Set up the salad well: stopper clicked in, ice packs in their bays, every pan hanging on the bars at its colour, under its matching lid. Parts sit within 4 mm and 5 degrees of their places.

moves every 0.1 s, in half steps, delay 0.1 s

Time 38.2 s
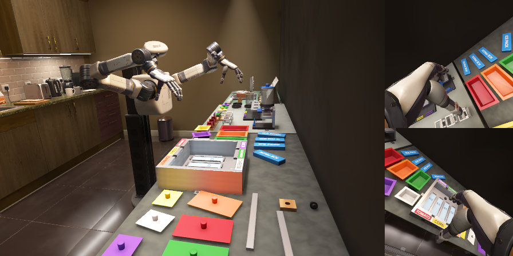C516 R469545539500600500596500474096t515488623i521606624m504606625r487607622l472604602e369516569 L557541636500600500404500526096t515512623i521394624m504394625r487393622l472396602e531518723

hold
Rm500498500
Ri498500500m500481499r500489501l500498501
Ri496500500m500456485r500458494l502476507
Ri495500500m502445462r502437467l506446496
Rm502458456r503449447l507439468
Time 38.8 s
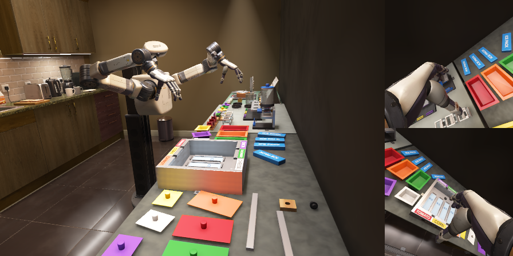C516 R469545539500600500596500474086t515488623i518605624m504573618r487578620l473590608e369516569 L557541636500600500404500526096t515512623i521394624m504394625r487393622l472396602e531518723

Ri498500500m502482468r502476456l505461455
Rr501496479l501489465
Rm500499494l500501483
Rm500500496r500500498
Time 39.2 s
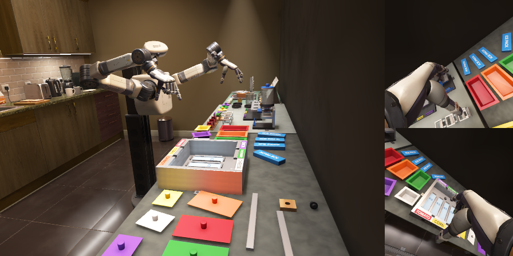C516 R469545539500600500596500474072t515488623i516605624m506544578r490539570l478539564e369516569 L557541636500600500404500526096t515512623i521394624m504394625r487393622l472396602e531518723

Rr500501496l501500497 B500498501
B500493504
Rr500500498 B500487508
Rr500500499 B500480513
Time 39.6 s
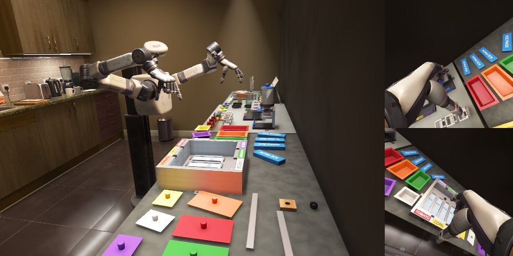C516 R469545538500600500597500474072t515488623i516605624m506544575r490540567l479539560e370516567 L557541636500600500403500525096t515512623i521394624m504394625r487393622l472396602e530518722

B500472517
B499466520
B498460524
B498455527
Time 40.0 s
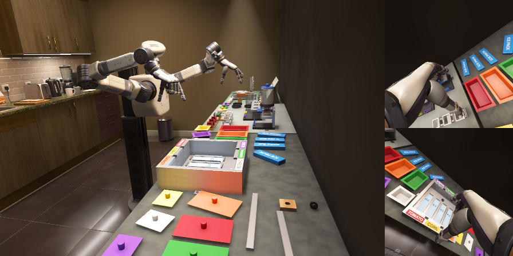C516 R474545528500600500598500480072t515488623i516605624m506544575r490540566l479539560e372516554 L556541631500600500402500520096t515512623i521394624m504394625r487393622l472396602e525518716

B497450530
B495444533
B493441535
B491437538
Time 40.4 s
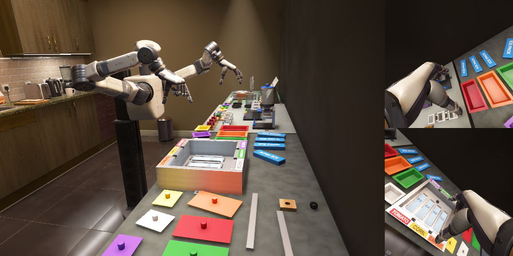C516 R482545512500600500599500489072t515488623i516605624m506544575r490540566l479539560e378516529 L554541622500600500401500511096t515512623i521394624m504394625r487393622l472396602e516518705

B489435539
B487433540
B484431541
B481431541
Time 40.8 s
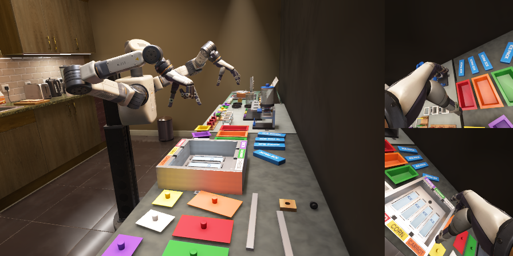C516 R491545493500600500600500501072t515488623i516605624m506544575r490540566l479539560e386516498 L548541611500600500400500498096t515512623i521394624m504394625r487393622l472396602e501518689

B480432541
B478434541
B476437540
B475439539
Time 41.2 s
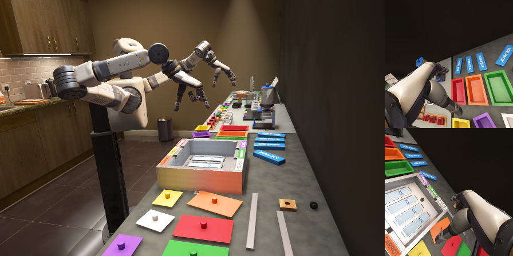C516 R498545474500600500599500514072t515488623i516605624m506544575r490540566l479539560e394516466 L540541599500600500401500486096t515512623i521394624m504394625r487393622l472396602e484518670

B474443537
B474447535
B475451533
B476456530
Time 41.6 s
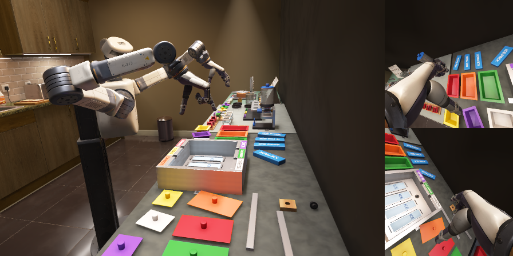C516 R502545462500600500597500524072t515488623i516605624m506544575r490540566l479539560e401516440 L532541590500600500403500476096t515512623i521394624m504394625r487393622l472396602e467518653

B478461527
B480467523
B482473520
B486479516
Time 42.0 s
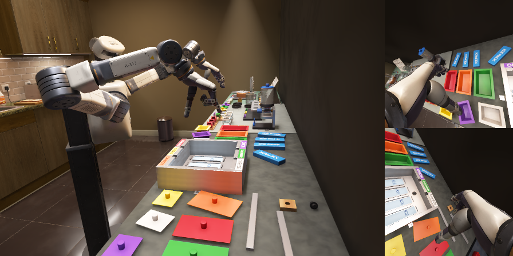C516 R506545451500600500595500533072t515488623i516605624m506544575r490540566l479539560e407516422 L524541582500600500406500467096t515512623i521394624m504394625r487393622l472396602e455518640

B489484512
B492489507
B496495503
hold
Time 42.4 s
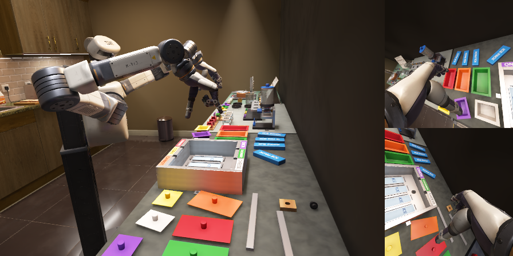C516 R507545448500600500593500536072t515488623i516605624m506544575r490540566l479539560e409516414 L521541579500600500407500464096t515512623i521394624m504394625r487393622l472396602e449518634

hold
hold
hold
hold
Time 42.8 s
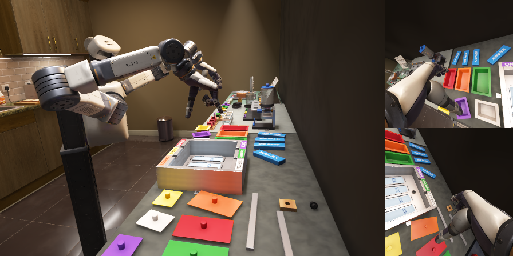C516 R507545449500600500593500536072t515488623i516605624m506544575r490540566l479539560e409516414 L521541580500600500407500464096t515512623i521394624m504394625r487393622l472396602e449518634

hold
hold
R516512497498502500500t500502501i500498501
R534528494496504498500t500512501i500489501
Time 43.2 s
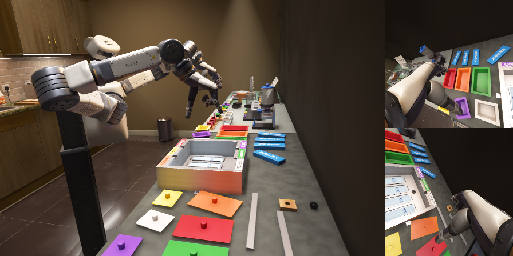C516 R507545448500600500593500536072t515488623i516605624m506544575r490540566l479539560e409516414 L521541579500600500407500464096t515512623i521394624m504394625r487393622l472396602e449518634

R557548489494504498500
R575560486492506498500t500513501i499486501
R583568483490508497500i499487500
R583568483490508497500t500506499i500487500
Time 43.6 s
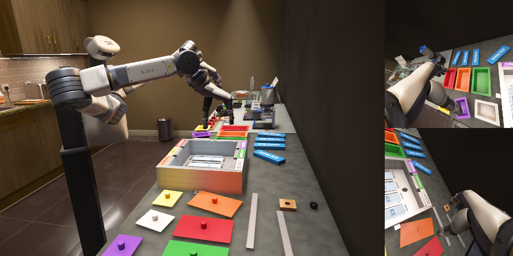C516 R520556446501600495595501532051t515502625i515591625m506544575r490540566l479539560e418517413 L521541579500600500407500464096t515512623i521394624m504394625r487393622l472396602e449518634

R583566483490508497500t500509500i500489500
R581566484490508495500t500510500i500488500
R583566483488510495500t500510500i500489500
R583566485486510497500t500508500i500495500
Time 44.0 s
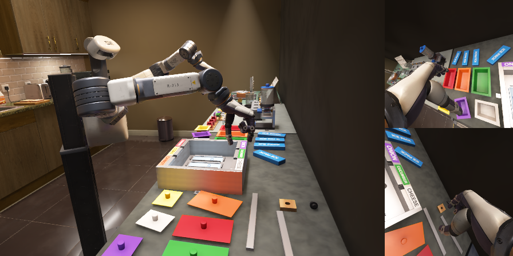C516 R537570442503599488596501526033t515512625i515575626m506544575r490540566l479539560e434523413 L521541579500600500407500464096t515512623i521394624m504394625r487393622l472396602e449518634

R583566487484512497500t500509500i500496500
R579566484480514497500t500502500i500499500
R579566482476518497500t500507499i501488498m500500499r500500499l500500499e590668543
R579566486472522498500t500504500i500498500m501500500
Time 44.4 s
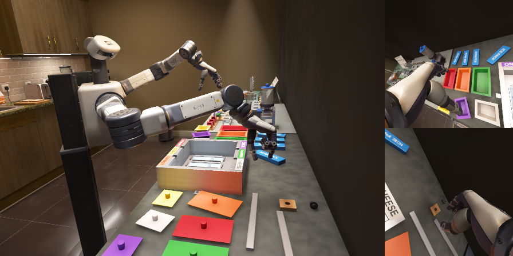C516 R552582439503597477598502519023t515520625i515571626m506544574r490540566l479539560e451545416 L521541579500600500407500464096t515512623i521394624m504394625r487393622l472396602e449518634

R584562491470522498500t501512498i501490498m500500499
R584562491468522500500t500502500i499504501m500500501
R584564489468522500500
R583566487466522498500i499506501
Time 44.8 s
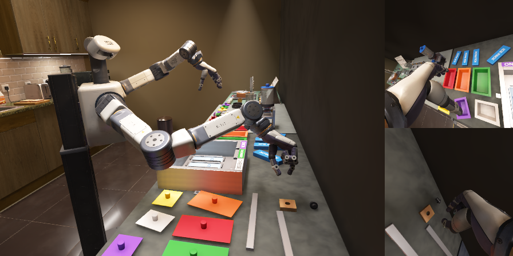C516 R571597435497590456600504501012t516527624i516565625m506544574r490540566l479539559e469569430 L521541579500600500407500464096t515512623i521394624m504394625r487393622l472396602e449518634

R579562488468522498500
R578558490470522498500
R566556492474516499500
R548554495480512499500
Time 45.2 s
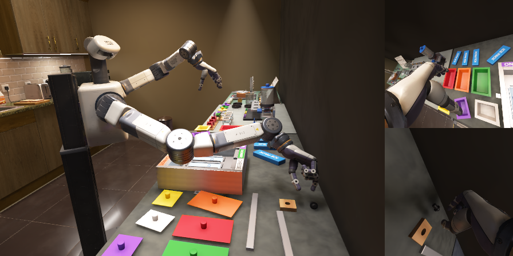C516 R585609432490580441599502486017t515525624i515569625m506544575r490540566l479539559e485574451 L521541579500600500407500464096t515512623i521394624m504394625r487393622l472396602e449518634

R528536494488506499500
R512514497
R502500498
hold
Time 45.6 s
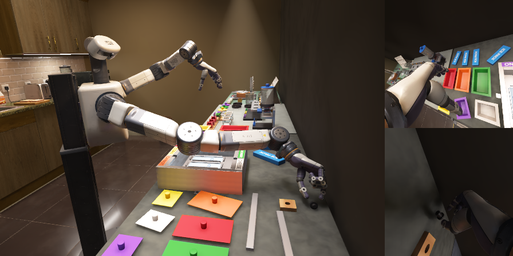C516 R592617431487574435598501481017t515525624i515569625m506544575r490540566l479539559e492572465 L521541579500600500407500464096t515512623i521394624m504394625r487393622l472396602e449518634

hold
R500518498500502498500t500506500i500495500
R500536498
R498538498i500494500
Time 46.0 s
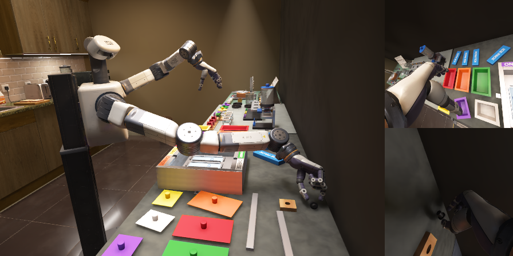C516 R592619431487574435598500480013t515527624i515567626m506544575r490540566l479539559e492573465 L521541579500600500407500464096t515512623i521394624m504394625r487393622l472396602e449518634

R500524498t500505500i501494500
R500512500i501494500
Rt500504500i501494500
Rt500505500i501493500
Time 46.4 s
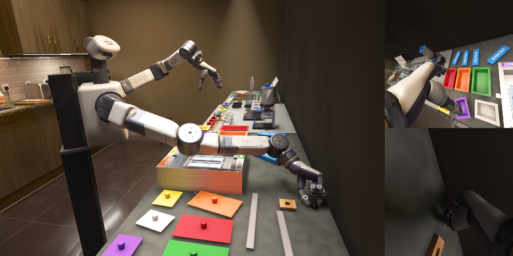C516 R592623431487574434598499480005t515533625i516561626m506544575r490540566l479539559e493574467 L521541579500600500407500464096t515512623i521394624m504394625r487393622l472396602e449518634

Rt500501500i500496499
Rt500505498i501493497m500500498
Rt501510496i502489495m500500497r500500497l500500498
Rt501513496i502488496l501500497
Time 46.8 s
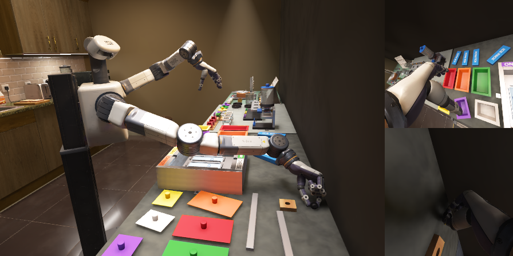C516 R592623431487574434598499480004t515533625i516559626m506544574r490540566l479539559e493574467 L521541579500600500407500464096t515512623i521394624m504394625r487393622l472396602e449518634

Rm500500497r500500497
Rm500500497r500500497l501501498
Rm500500497r500500497l500500498
Rm500500497l500500498e504490494
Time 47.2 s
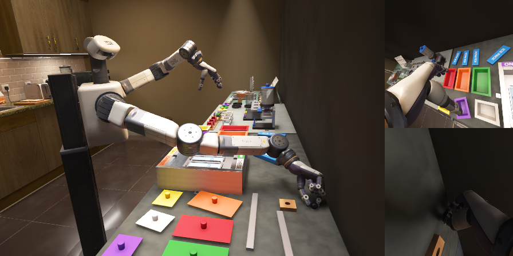C516 R592623431487574434598499480002t515534624i516559626m506544570r490540562l479540556e492574467 L521541579500600500407500464096t515512623i521394624m504394625r487393622l472396602e449518634

Rm500500497r500500497l500500498e503484490
Re504484492
Rt502510497i502490497m500500497r500501497l500501498e506484494
Rt502509497i502491497m500500497l500501498e506482494
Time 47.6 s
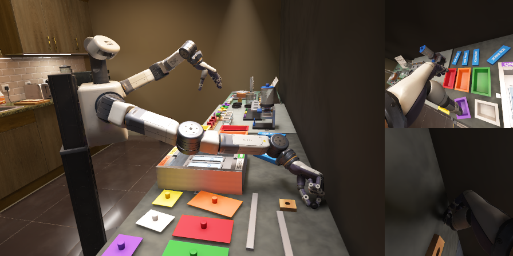C516 R592623431487574434598499480002t515534624i516559626m506544567r490540559l479540553e493572466 L521541579500600500407500464096t515512623i521394624m504394625r487393622l472396602e449518634

Rt501505498i501494498m500500497r500501499
R502504500500500500500t501507498i501493498r499502500l500501500e504484498
Rt501508498i501492498e506480500
R500502500t501510497i501491497m500501499r500502499l500501500
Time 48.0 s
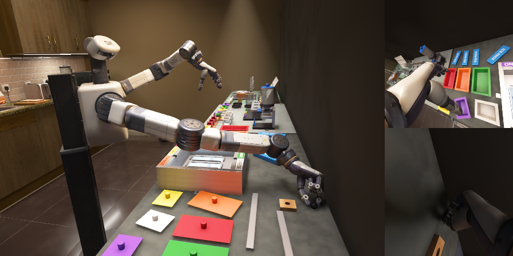C516 R592623431487574434598499480003t515533624i516558626m507544564r490542557l478541552e494569465 L520541579500600500407500464096t515512623i521394624m504394625r487393622l472396602e449518634

Rt501511497i501490497r500501499l500500499e506484498
Rt501509497i501492497
hold
Rt501508498i501493498
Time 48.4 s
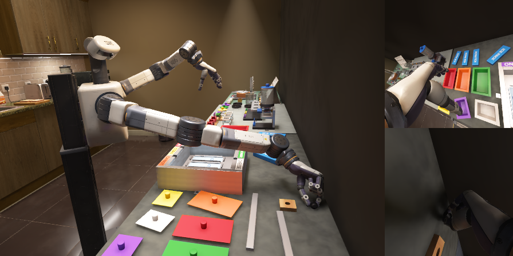C516 R592623431487574434598499480003t515534624i516559626m507545563r490543556l478541551e494565464 L521541579500600500407500464096t515512623i521394624m504394625r487393622l472396602e449518634

Ri501492498
Rt501510497i501491497
Rt501511497i502489497
R500498502t501512496i502489496
R495482514504500500500
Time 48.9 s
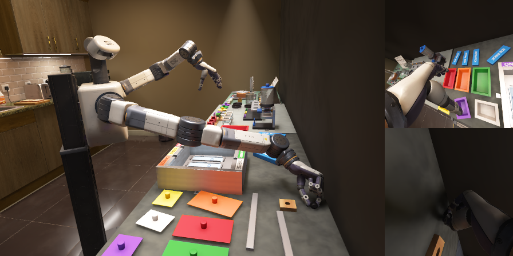C516 R592623431487574434598499480003t515534624i516559626m507545563r490543556l478541551e494565464 L521541579500600500407500464096t515512623i521394624m504394625r487393622l472396602e449518634

R486466535510500497500t501509498i501491497
R473458562516502497500t501506499i501493498
R463458586522502495500t501505499i501495498m500499501r500500501l501500501
R459460598526502495500t501507498i501493498m500499502e475474451
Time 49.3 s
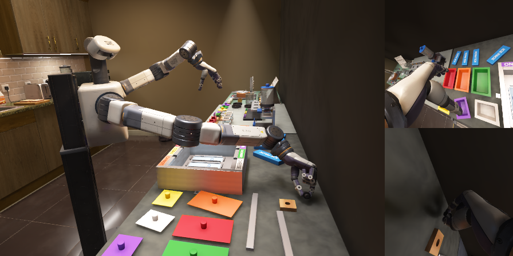C516 R589618438488578439598499479004t515534624i516559626m507545563r490543556l478541551e491562456 L521541579500600500407500464096t515512623i521394624m504394625r487393622l472396602e449518634

R459460598526502495500t501508498i501492498e484474465
R459462598526502497500t501509497i501491497m500501500
R459462600526502497500t501510497i502490497m500501499r500500499l500500499
R459460600526502495500t501511496i502489496
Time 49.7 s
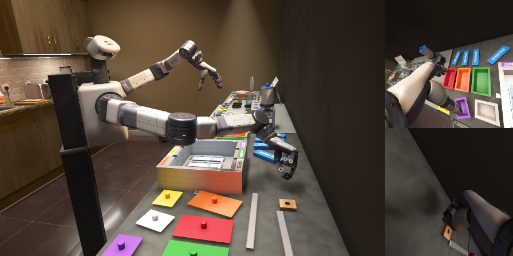C516 R580610459491588454598499478003t515534624i516559626m507544565r490543557l479541552e487557447 L521541579500600500407500464096t515512623i521394624m504394625r487393622l472396602e449518634

R459460598526502495500t501512496i502489496m500500499
R459462598526500497500
R461462598526500497500t501511497m500500499r500501499e504490504
R461462596524502495500e506492508
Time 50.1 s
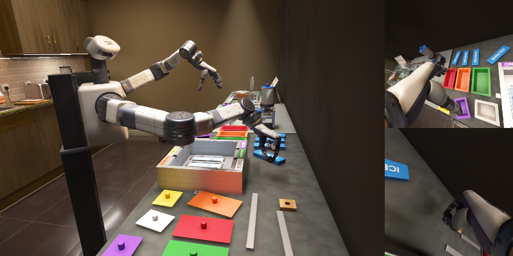C516 R571603480494596471597499478003t515534624i516559625m507545563r490543557l478541551e486556445 L521541579500600500407500464096t515512623i521394624m504394625r487393622l472396602e449518634

R459462598524502495500t501510497i501490497e509494512
R459464600526502495500t501508498i501492498e511498515
R461464598526500495500t501510497i501491497e511496515
R459464596526500495500t501507498i501493498
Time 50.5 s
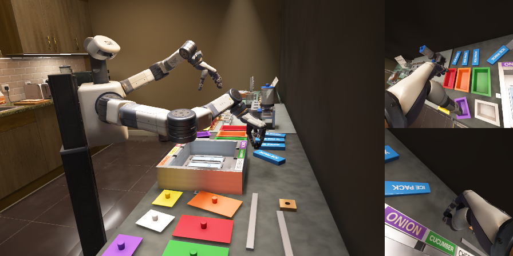C516 R562594504499600491597499476003t515534624i516559626m507545563r490543556l478541551e488555447 L521541579500600500407500464096t515512623i521394624m504394625r487393622l472396602e449518634

R459462596526502495500t501505499i501495499m500499501r500499501l500500501
R459464596524502495500m500499502r500499502l501500502
R459466596524500495500m500499503l501499502
R461470594524500495500r500499502
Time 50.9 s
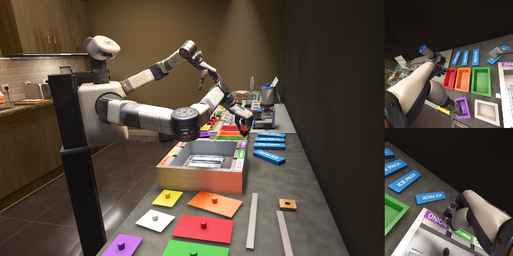C516 R554587523503600507597499475003t515534624i516559626m507544564r490542557l478541552e491555452 L521541579500600500407500464096t515512623i521394624m504394625r487393622l472396602e449518633

R463476590526502495500e516504533
R466494578526502495500e509510522
R473518560526500495500
R480548541524500495500
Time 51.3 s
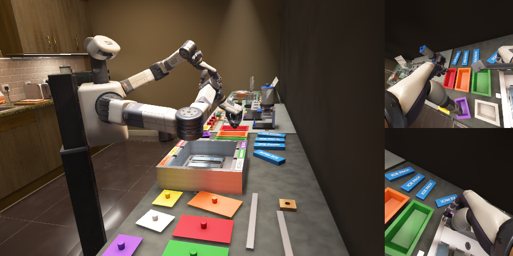C516 R546582542507597524597500474003t516534624i516559626m507544566r490542559l479540553e494557459 L521541579500600500407500464096t515512623i521394624m504394625r487393622l472396602e449518633

R489568525524500495500
R495580510520502495500
R496572502514502495500
R498542500
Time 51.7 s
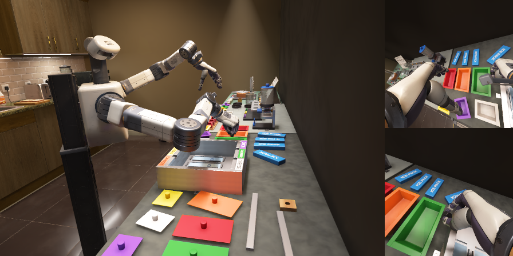C516 R543597549511591541596500474003t516534624i516559626m507544566r490542559l479540553e491566457 L521541579500600500407500464096t515512623i521394624m504394625r487393622l472396602e449518634

R500514500
hold
hold
R500498494
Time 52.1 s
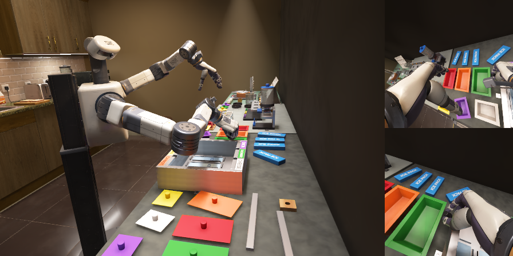C516 R543600549512590542596500473003t516534624i516559626m507544566r490542559l479540553e490569456 L521541579500600500407500464096t515512623i521394624m504394625r487393622l472396602e449518634

R499498490
R497494486502498500500
R495492482e493486482
R495488480
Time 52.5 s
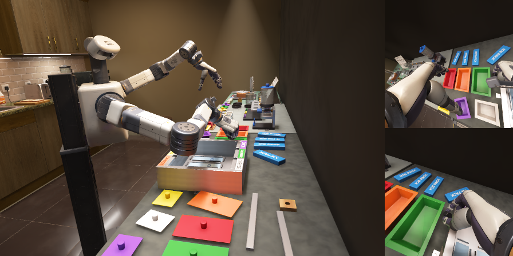C516 R543600546512590543597500474003t516534624i516559626m507544566r490542559l479540553e489568454 L521541579500600500407500464096t515512623i521394624m504394625r487393622l472396602e449518634

R495488482
R495492486
R497494490
R498492492500504500500
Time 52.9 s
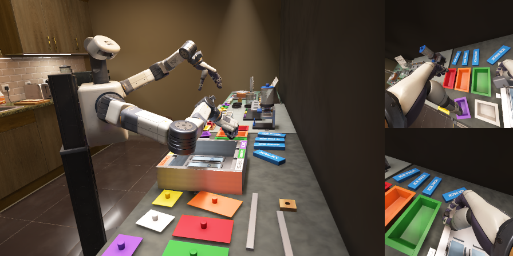C516 R542598543512590543597500474003t516534624i516559626m507544566r490542559l479540553e487566450 L521541579500600500407500464096t515512623i521394624m504394625r487393622l472396602e449518634

R495490490500508500500
R488494467500518500500
R481500441502530500500
R474506423504536500500
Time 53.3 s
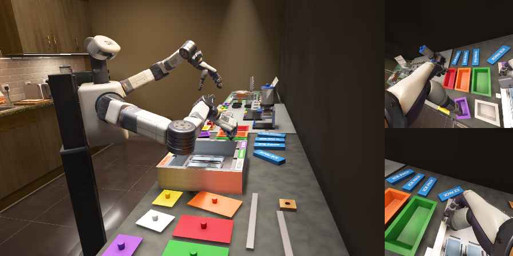C516 R540596538516590542594500465003t516534624i516559626m507544566r490542559l479540553e486565448 L521541579500600500407500464096t515512623i521394624m504394625r487393622l472396602e449518634

R472506419504538498500t499505498i500493497m500500501l500500501
R472508419502538498500
R474508421502538498500t500507498i501493497
R474508421502538498500t501509498i501492498m500500499r499501499l500501499
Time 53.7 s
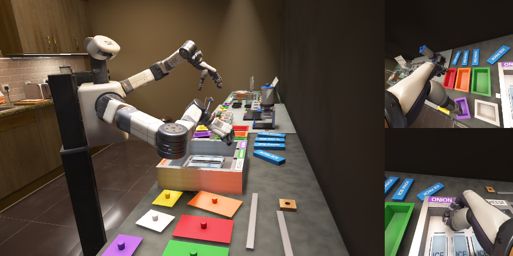C516 R535597521528588538581500441003t515533624i516558625m507544567r490542559l479540554e480565439 L521541579500600500407500464096t515512623i521394624m504394625r487393622l472396602e449518634

R474508421502540500500t501510498m500501498r499501498l500501498e472484467
R474512425502540498500t501508498
R476520435500536498500t501509497i501491497m500501498r500501498
R486544459500528500500t501507498
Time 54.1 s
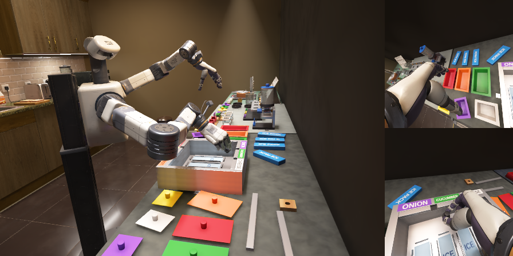C516 R530600504540587530561500420003t515534624i516559626m507545565r490542557l478541552e473562432 L521541579500600500407500464096t515512623i521394624m504394625r487393622l472396602e449518634

R495560484500520500500t501506498i501493498
R500546500500512500500t501505499i501495499m500499501r500499501
R500518502r500499502l501500501
R500502500m500499502
